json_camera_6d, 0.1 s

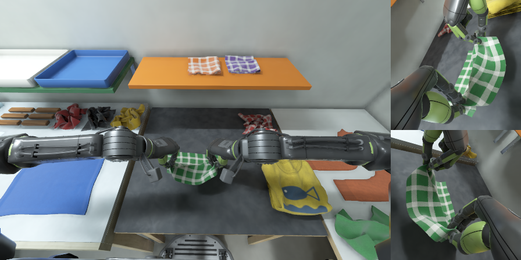R 73 119 531, 1 66 75, -69 -55 48, 0, tips 16 41 123, 23 54 125, 6 51 124, -10 43 56, -22 42 51. L -87 117 531, -1 66 75, -72 52 -47, 0, tips 15 -35 126, 23 -47 125, 8 -48 126, -10 -42 56, -22 -42 51. Base. Camera 610, 0 -66 -75
{"right": {"position": [0.073, 0.119, 0.531], "rotation": [-0.727, 0.521, -0.447, -0.687, -0.546, 0.480], "gripper": 0.000, "thumb": [0.016, 0.041, 0.123], "index": [0.023, 0.054, 0.125], "middle": [0.006, 0.051, 0.124], "ring": [-0.010, 0.043, 0.056], "little": [-0.022, 0.042, 0.051]}, "left": {"position": [-0.087, 0.117, 0.531], "rotation": [0.699, 0.543, -0.466, -0.715, 0.521, -0.466], "gripper": 0.000, "thumb": [0.015, -0.035, 0.126], "index": [0.023, -0.047, 0.125], "middle": [0.008, -0.048, 0.126], "ring": [-0.010, -0.042, 0.056], "little": [-0.022, -0.042, 0.051]}, "base": [0.000, 0.000, 0.000]}

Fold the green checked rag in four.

{"right": {"position": [0.073, 0.102, 0.510], "rotation": [-0.727, 0.521, -0.447, -0.687, -0.544, 0.482], "gripper": 0.000, "thumb": [0.017, 0.055, 0.118], "index": [0.021, 0.045, 0.122], "middle": [0.005, 0.045, 0.121], "ring": [-0.010, 0.043, 0.056], "little": [-0.022, 0.042, 0.052]}, "left": {"position": [-0.087, 0.100, 0.510], "rotation": [0.698, 0.542, -0.467, -0.716, 0.519, -0.467], "gripper": 0.000, "thumb": [0.017, -0.061, 0.116], "index": [0.020, -0.038, 0.120], "middle": [0.005, -0.038, 0.120], "ring": [-0.011, -0.043, 0.056], "little": [-0.021, -0.042, 0.051]}, "base": [0.000, 0.000, 0.000]}
